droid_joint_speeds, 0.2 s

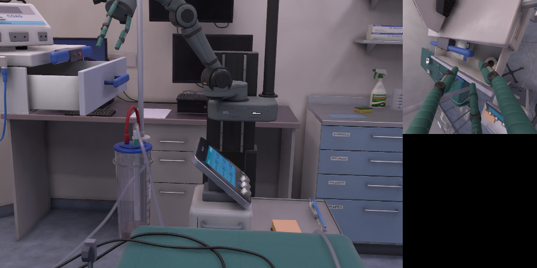R joints 25 38 24 43 4 99 128, 567 -419 656, 69 -14 -71, -48 -83 -30, 60. Torso joints 857. Base. Camera 2117 -11 728, -97 -6 -24, -6 100 2

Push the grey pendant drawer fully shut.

[-0.62, 0.66, -0.68, 0.93, 0.03, -0.45, -0.31, 0.62, 0.000, 0.000, 0.000, 0.00]
